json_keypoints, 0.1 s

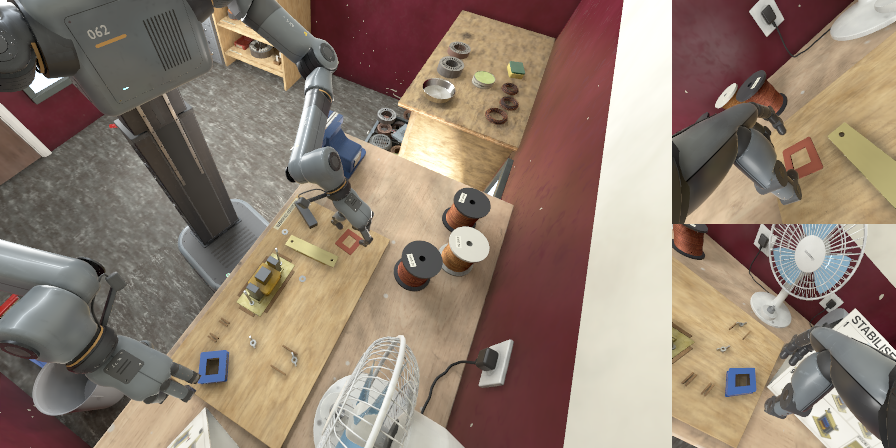R 611 -345 165, 0 0 -100, 97 25 0, 64, tips 17 6 124, 27 87 125, 6 87 124, -13 40 67. L 616 142 54, 1 1 -100, -98 -21 -2, 36, tips 17 -11 114, 27 -82 115, 6 -44 75, -13 -40 67. Camera 840 -206 790, -32 40 -86, 72 69 5
{"right": {"points": [611.5, -344.5, 285.3, 570.8, -355.3, 165.4, 651.9, -333.9, 165.2], "thumb": [17.0, 6.4, 123.7], "index": [27.2, 86.5, 124.7], "middle": [5.6, 86.9, 124.5], "ring": [-13.1, 40.0, 66.5]}, "left": {"points": [614.3, 141.1, 173.8, 588.7, 136.0, 53.4, 643.3, 147.8, 54.3], "thumb": [17.2, -10.5, 114.0], "index": [27.0, -82.1, 115.2], "middle": [5.6, -43.6, 75.1], "ring": [-13.1, -40.0, 67.0]}}

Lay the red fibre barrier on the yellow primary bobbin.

{"right": {"points": [611.5, -344.4, 285.2, 570.7, -355.2, 165.2, 651.9, -333.9, 165.1], "thumb": [17.0, 6.0, 123.7], "index": [27.7, 86.6, 124.7], "middle": [5.6, 87.3, 124.5], "ring": [-13.3, 40.0, 65.9]}, "left": {"points": [614.4, 141.1, 157.1, 588.8, 135.9, 36.7, 643.5, 147.6, 37.6], "thumb": [17.3, -10.3, 114.7], "index": [27.2, -81.6, 114.9], "middle": [5.6, -43.6, 75.3], "ring": [-13.1, -40.0, 67.2]}}
